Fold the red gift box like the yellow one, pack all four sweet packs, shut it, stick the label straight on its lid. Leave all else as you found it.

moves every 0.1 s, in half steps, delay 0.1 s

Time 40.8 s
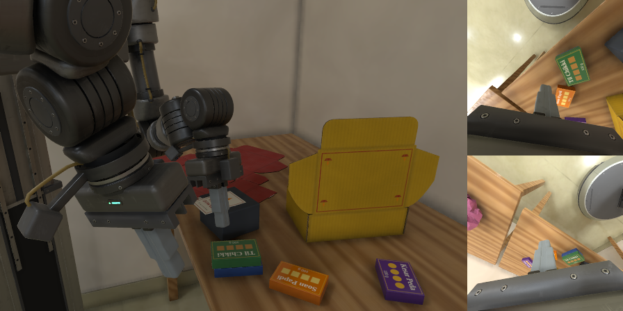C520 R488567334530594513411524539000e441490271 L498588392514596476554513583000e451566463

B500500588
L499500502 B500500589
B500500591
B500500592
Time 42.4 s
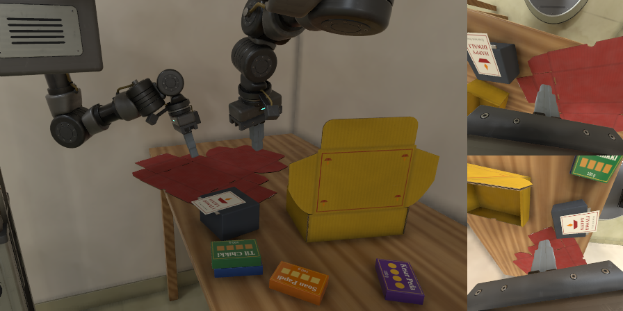C520 R515567446507594532418524447000e541490372 L471588486528596498461513591000e386567486

B500500561
R500500497 B500500555
B500500551
B500500544
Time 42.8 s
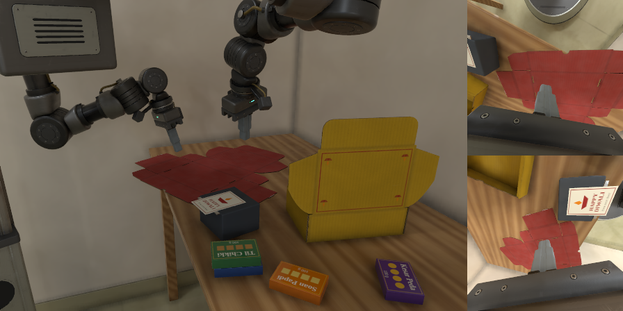C520 R507567466501594533429524434000e546490398 L458588498528596503446513583000e374567483

L501500498 B500500539
B500500533
B500500528
B500500522
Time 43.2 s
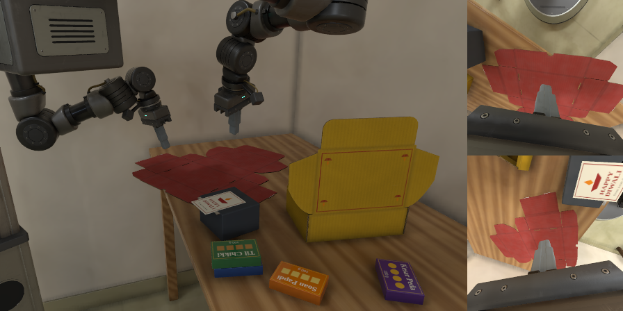C520 R501567478497594533437524426000e547490415 L448588504527596506437513576000e366567480

B500500515
R501500498 L503498500 B500500509
hold
hold
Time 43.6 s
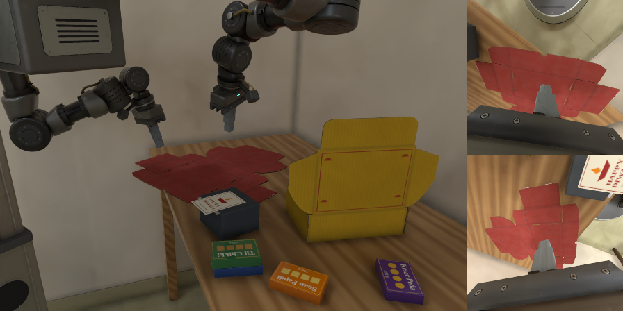C520 R497567483495594533441524423000e547490422 L443588506527596507433513573000e363566478

hold
hold
hold
L502498501501500498500
L514490505505502496500
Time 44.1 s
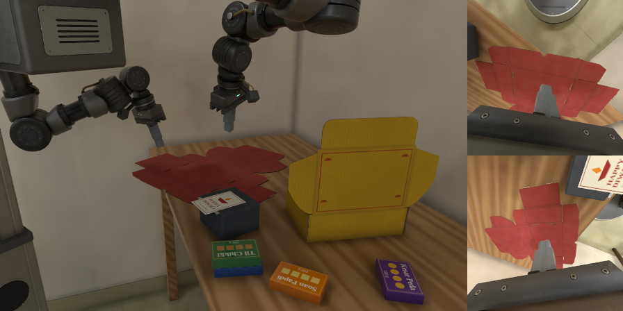C520 R498567483495594533441524423000e547490422 L444587506527596508433513573000e363566479

L529478511512508494500
L547464517521512488500
L565450520529516484500
L580434519535522479500
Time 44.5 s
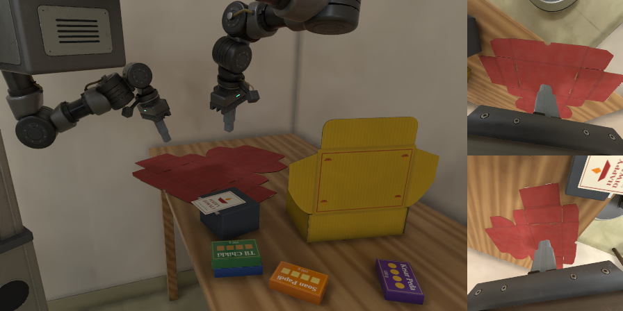C520 R498567482495594533441524423000e547490422 L451582509533593516438509578000e365566483

L592420513539528474500
L598412498543534469500e532472578
L600410482544540468500e533462587
L593414464544548468500
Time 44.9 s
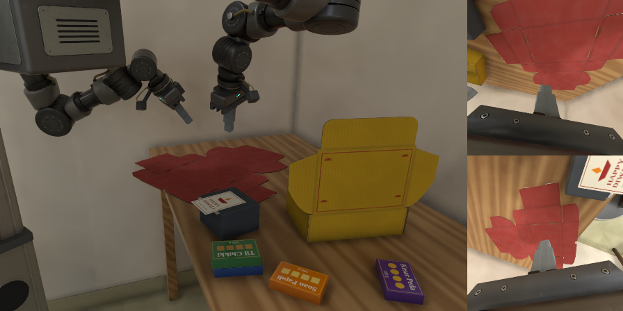C520 R498568483495594533441524423000e547490422 L469567510553579531455495589000e371561499

L581424448540554470500
L561444433538558476500e528434600
L539468424532560484500e526424599
L513496428529562494500e520414597
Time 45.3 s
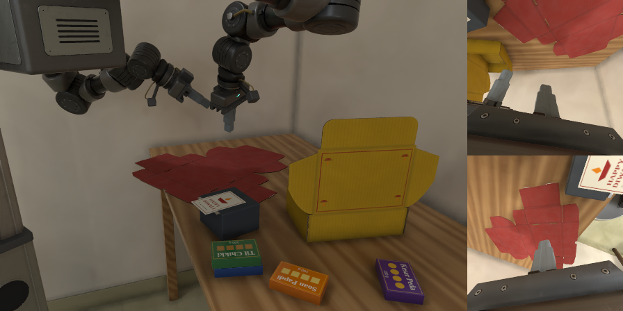C520 R498568483495594533441524423000e547490422 L484553500577558527486474596000e377549520

L486526438524562505500e512410588
L458552459521556515500e506404586
L435568484519550524500e502396581
L420576511516540532500e499396572
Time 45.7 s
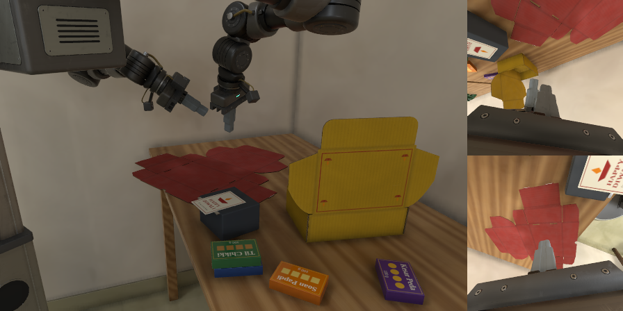C520 R498568482495594533441524423000e547490422 L480559489581559505525459588000e381531538

L406578533514532538500e497396562
L402570549512524541500e496402552
L399560560512516541500e494412542
L405546564510510537500e493418532
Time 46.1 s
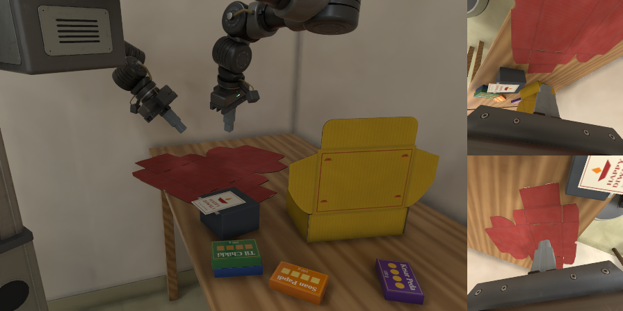C520 R498568483495594533441524423000e547490422 L462573496564577496552460575000e380511551

L416534560508506533500e492434524
L430524551507502528500e494450518
L450516535506500519500e500464510
L472508521504500511500
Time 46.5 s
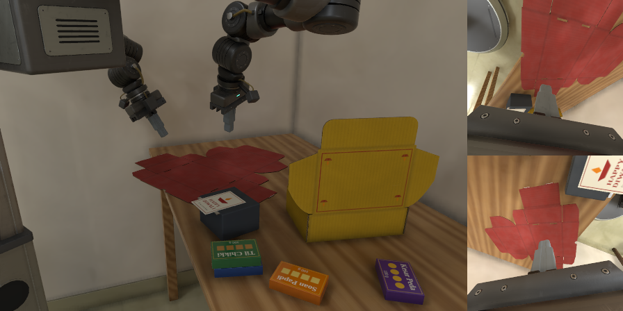C520 R498567483495594533441524423000e547490422 L446579507547588499562468572000e377498557

hold
hold
hold
hold
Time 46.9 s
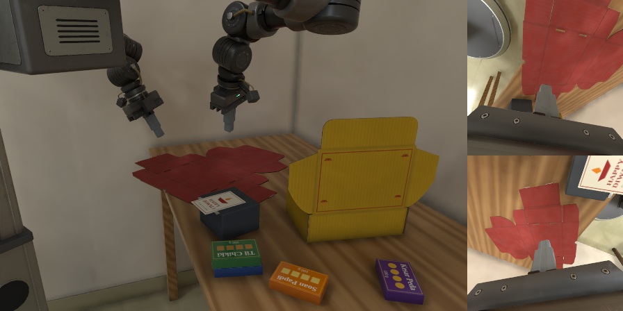C520 R498567483495594533441524423000e547490422 L444580509544590500563469571000e377495557

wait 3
R500502500 L501500498
R500510500e500510500 L501508498e503508500
R500524500e500524500 L500524500e503524500
R500542500e500542500 L500542500e500542500
R500552500e498552499 L500554500e498552499
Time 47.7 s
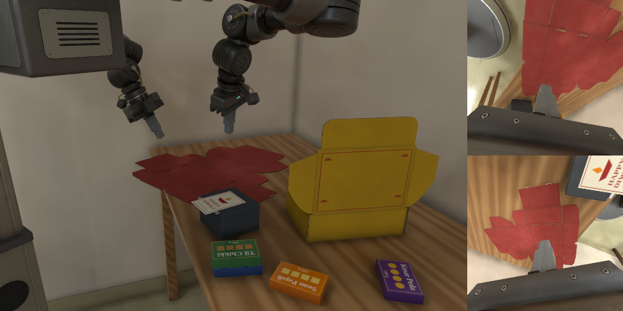C520 R498571482495594533441524423000e547494422 L444583509544590501563469571000e378500557

R500556500e498554499 L500556500e497556498
R500552500e498550499 L500552500e497552498
R498546499e500544500 L500544500e498546499
R498540499e500542500 L500540500e500542500
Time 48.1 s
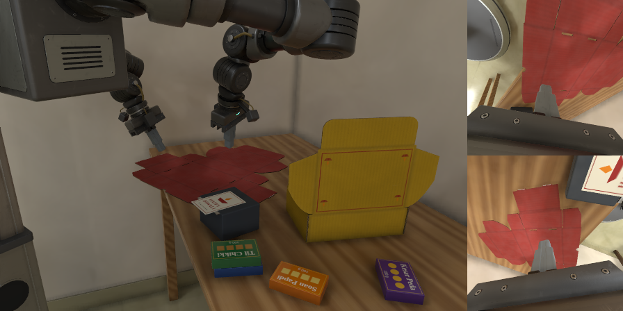C520 R498581483495594532441524423000e546503422 L444593509544590500563469571000e377508557

R500542500e500544500 L498542499e500544500
R500542500e500544500 L498542499e500542500
R500536500e502538501 L500538500e502536501
R500522500e502526501 L500524500e505524504
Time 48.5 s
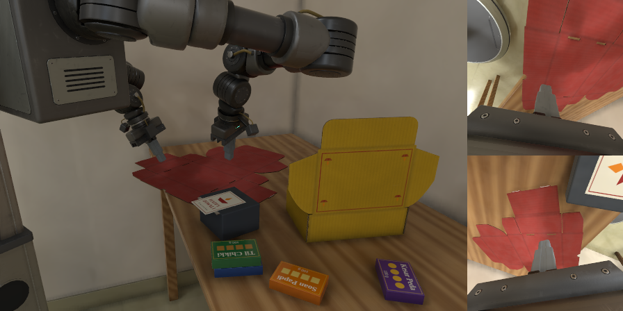C520 R498589483495594533441524423000e546511422 L444602509544590500563469571000e377517557

Le503512502
hold
hold
hold
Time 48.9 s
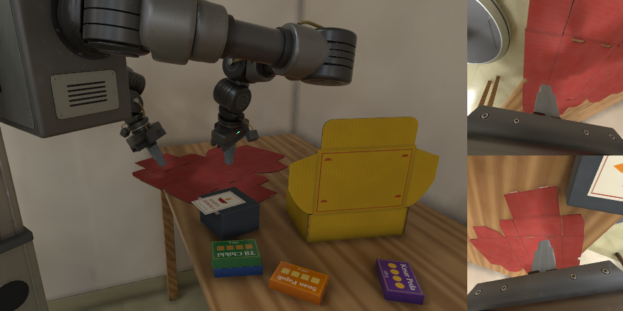C520 R498592483495594533441524423000e547514422 L444605509544590500563469571000e378520557

hold
R484514535501500506500 L492506491
R469526569500502510500 L483512483
R459532589501502513500 L478516476
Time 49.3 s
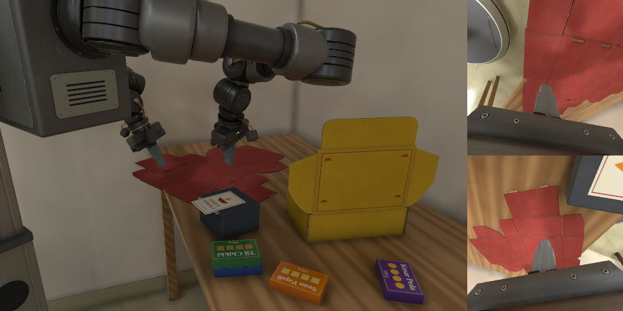C520 R497593485494594533441523423000e546515423 L444605509544590501563469571000e378520557

R458530591502502511500 L477516478
R459530589502502511500 L478516476499498502500
R460530588501502513500 L479516475
R459530589502502514500e453524557 L481518476
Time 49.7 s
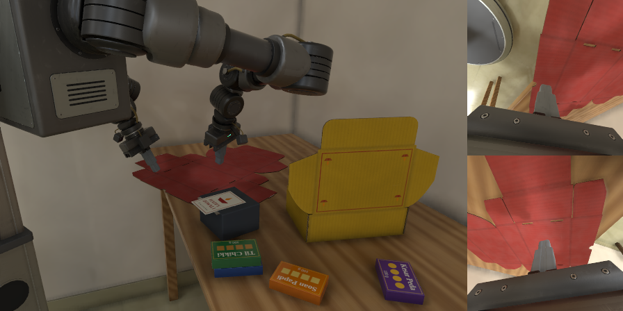C520 R488600505486593533437518424000e536524439 L438609503544590501562469572000e377526556

R459532589503502512500e451520556 L481522479
R459534589503502512500 L482526484
R463538584502502511500 L487530488
R471556566501502508500 L495532494
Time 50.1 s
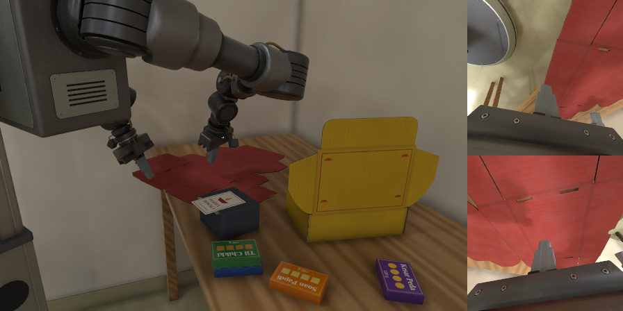C520 R481606521479592534435513425000e528527447 L435612500543590501563470572000e376530555

R480568545502500507500 L500532497
R490562520 L500524500
R498540506 L500516500
R501524498 L500510500
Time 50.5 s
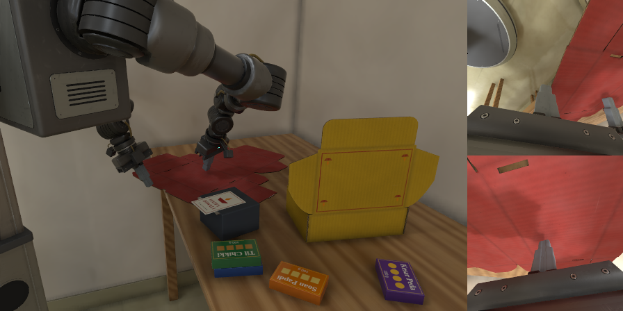C520 R476618531474590535435510425000e518534454 L434619499543590500563470572000e372536553

R501522498 L501510498
R501520498
R500520500 L500504503
hold
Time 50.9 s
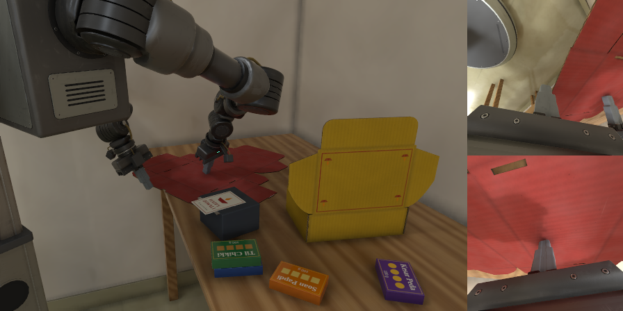C520 R476619531474590536435511425000e517536453 L434620498543590501562469572000e371538552

hold
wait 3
L502500504
L502502507
hold
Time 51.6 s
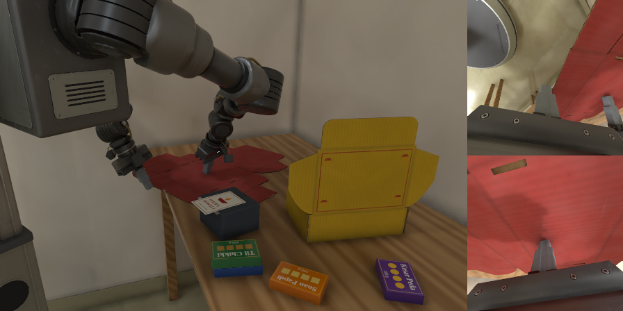C520 R476620531474590536434511425000e517536453 L434620499543590501562469572000e370538552

L500502503
hold
R501520498 L502500501
L505510504
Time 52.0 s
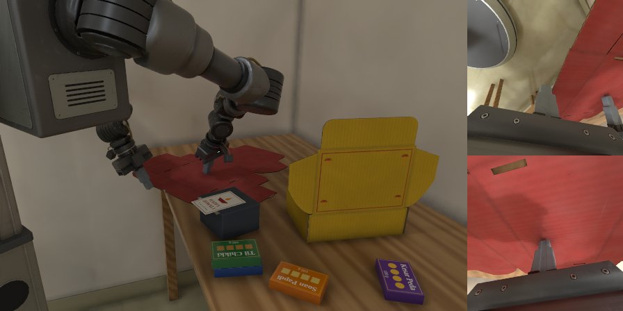C520 R476620531474590536435511425000e517536453 L434620499543590501562469572000e370538552

L508528509498502499500e491512496
L511530513e489512494
R500518500 L511514516
L512492514
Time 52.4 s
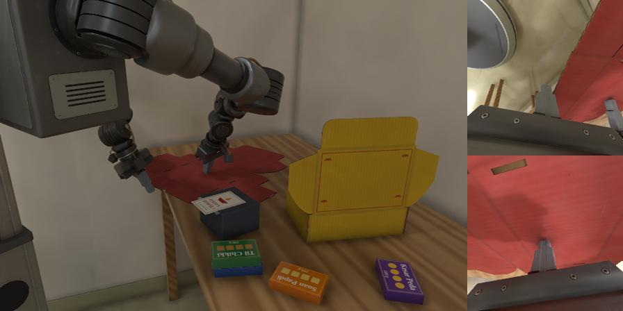C520 R476620531474590536434511425000e517536453 L435624500544590500563469571000e369539552

L511476513
L512464511
L515454516
L522450524
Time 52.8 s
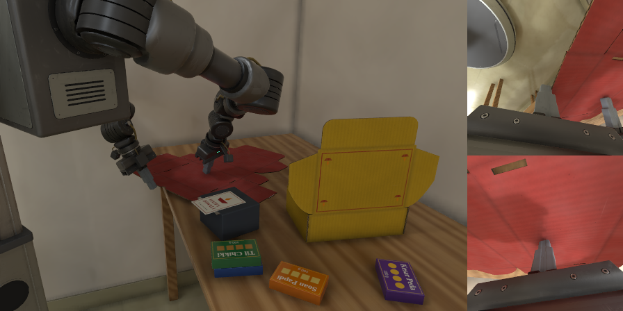C520 R476620531474590536434511425000e517536453 L437621502543590499563470571000e370536553

L530448530
R498520496497500500500 L536454539e521448515
L539464548
L541476555
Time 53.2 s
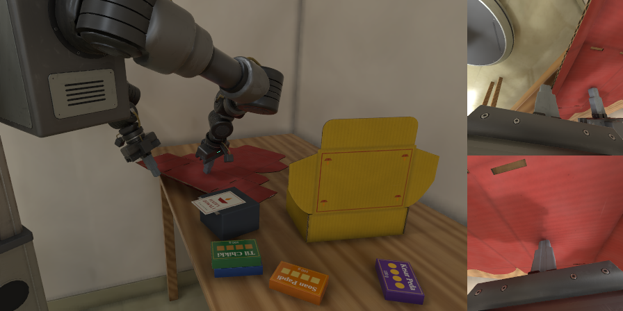C520 R477619531475590536434512426000e517536453 L440611506543590499563470571000e374527556

L543486556
L544494555
L544504555
L541516552
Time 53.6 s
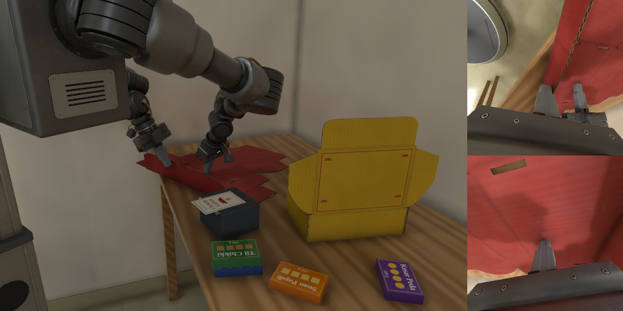C520 R477620531475590536434512426000e517536453 L448607515544590499563470571000e375522557

L538526550e511506496
L532534544e512512494
L527540535e510518493
L520542527
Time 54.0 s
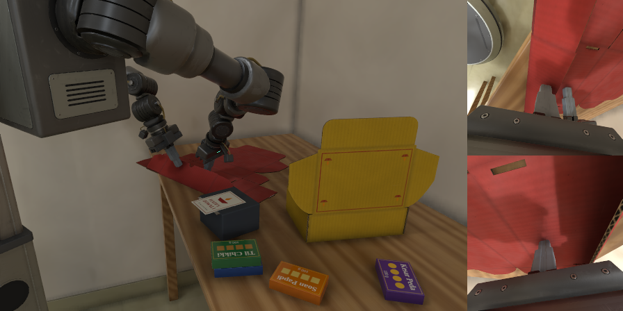C520 R477619531475590536434512426000e517536453 L455611523543590499564470571000e377523557

L519546524
L518546523
L515542521
L509526514
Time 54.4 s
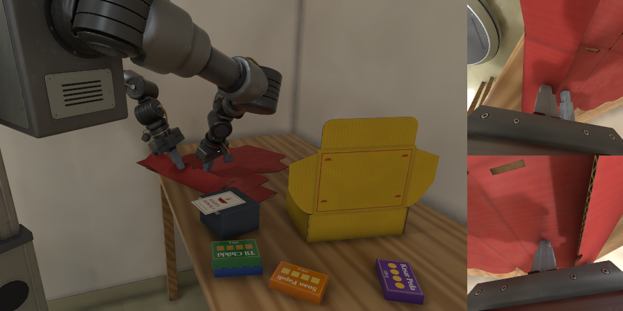C520 R476619531476590537434513426000e517536454 L456614525544590499563469571000e378525556

L502502507
L489478492
L471458471
R500518497 L456460452e486478509
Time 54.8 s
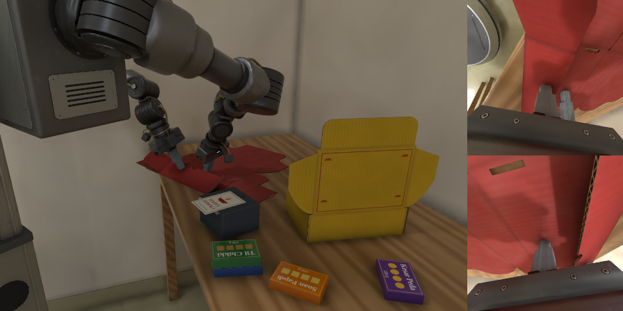C520 R476620531475590536434511426000e517536453 L456612524544590499563470571000e377524556

L447482441e488496503
R498518499 L436502453492500507516e478502503
L418512477480500517500e456492510
L408512507474500525500
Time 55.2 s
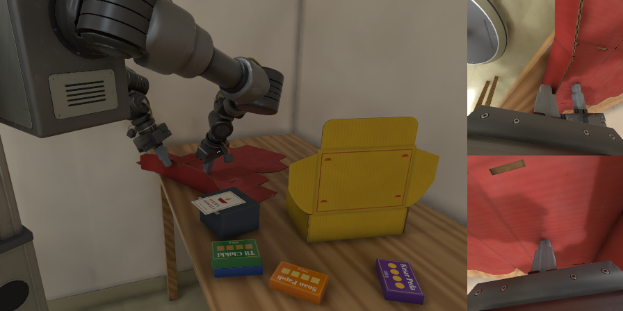C520 R476620531474590536434511426000e517536454 L445607514543590499563471572000e374522558

L407512528478500526500
L411514544485500527500
L415514552491500526500
R498518499 L435510544495500521500
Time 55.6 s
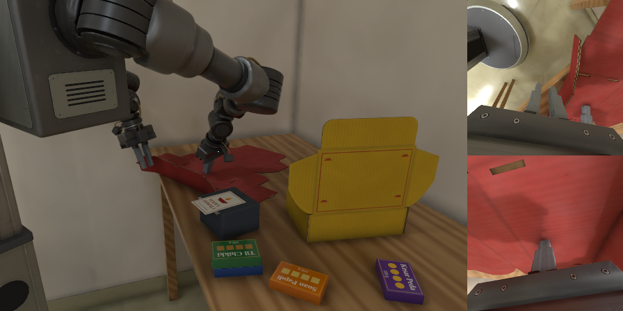C520 R476620531475590536434511425000e517536454 L427610518527595486566492575016e362518560

L467506525
L492502507
hold
R500518497
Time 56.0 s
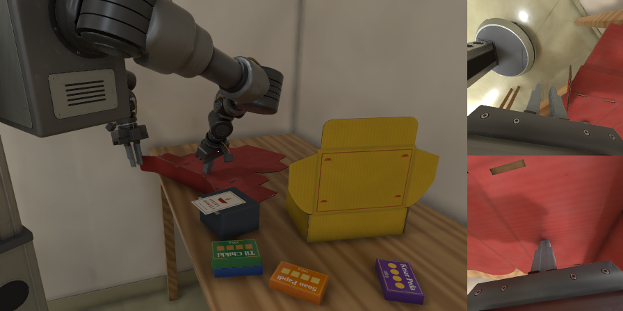C520 R476620531475590536434511425000e517536454 L418611523519597483566500575016e357515561

L504502508500500500504
L510502540e503486502
L521502570500502500526
L532500571
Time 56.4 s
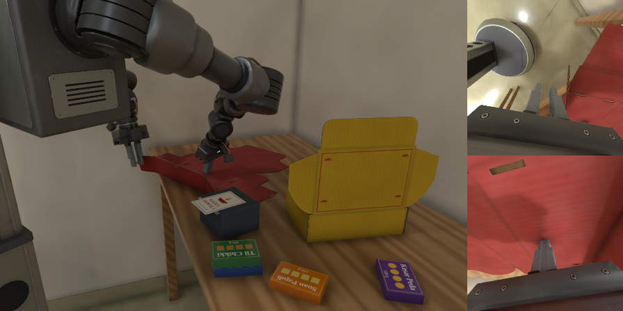C520 R476620531475590536434511425000e517536454 L419611525518597484566500575020e358515561

L542502548499500502528
L555502520
L563502499500500500514
L566502474
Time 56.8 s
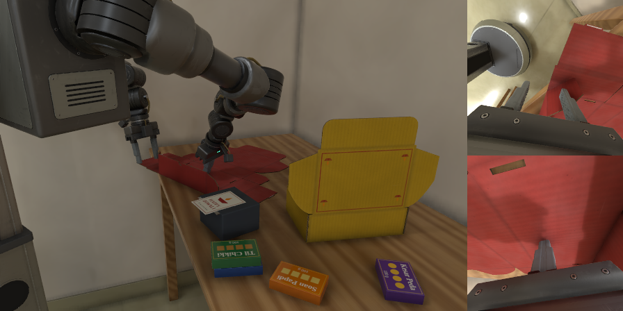C520 R477619531475590536434511426000e517536454 L428611535518597483567501574067e366513561

L560502462501500498489
L550502455
L542502454500500500460e550502490
L535502456500500500460
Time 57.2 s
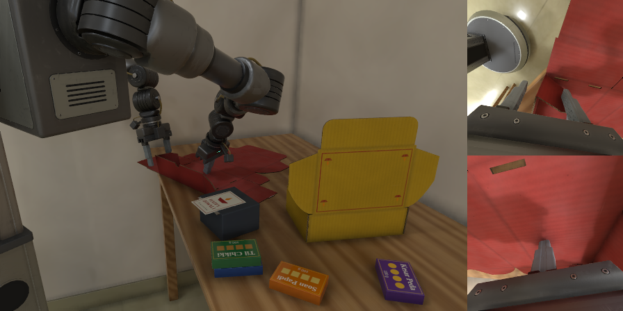C520 R477620531475590536434511426000e517536453 L438611529518597484567500574061e374515559

L528500461500500500467
R497518498 L515502476
hold
R497518498 L502502497
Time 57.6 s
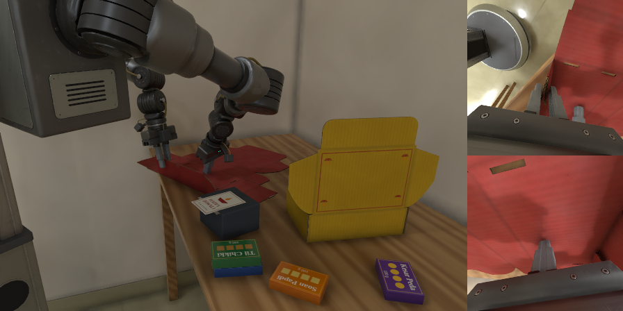C520 R477620531475590536434511425000e517536453 L443611522518597484567500575015e382516557

L502502497497502500535
hold
L504502498
hold
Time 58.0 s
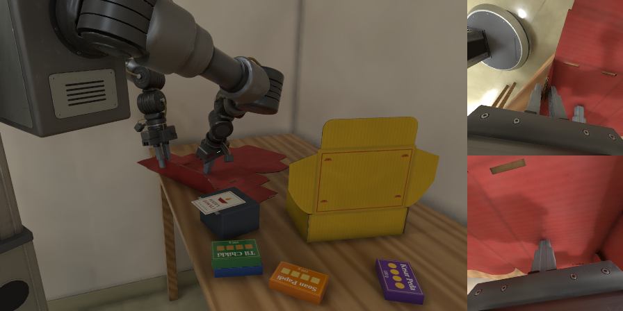C520 R477620531475590536434511425000e517536453 L443611521518597484567500574016e382516557

hold
hold
L497500508500500500504
L488490523
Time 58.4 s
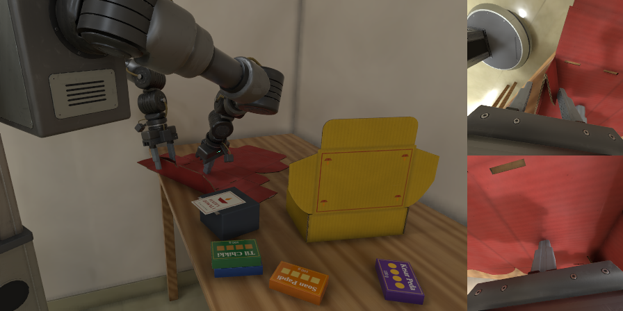C520 R477620531475590536434511426000e517536453 L444611521518597483567500574050e382516557

R497514498 L479474542
R499494502 L480442545
R506472502498498499500 L485416541500504500460
R538452496501476488500 L496428552508526499460
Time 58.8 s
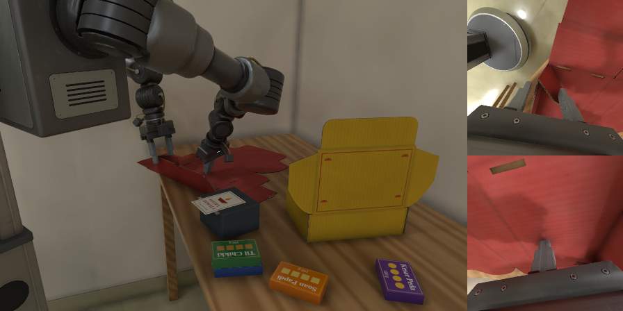C520 R476619531475590535434511425000e517535454 L440605527518597484567500574054e377511559

R572448483502452477500 L506462569520550497460e510448503
R590454479503438472500 L512488581524566498460
R593462479501434471500e528424503 L514494589526570499464
R589472476500434470500e520432503 L514502589523570499500
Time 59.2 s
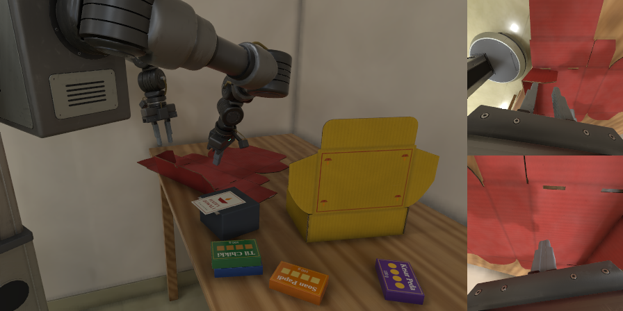C520 R490609528478593529464520409000e524521454 L441595542515598490588491546014e378499560

R585478473498434469500e514438501 L514508585523570499500
R580492465498436469500e513452499 L516516583524570501500
R580500462497436468500 L518522580523570502500
R580508459494436468500 L520528581524570505500
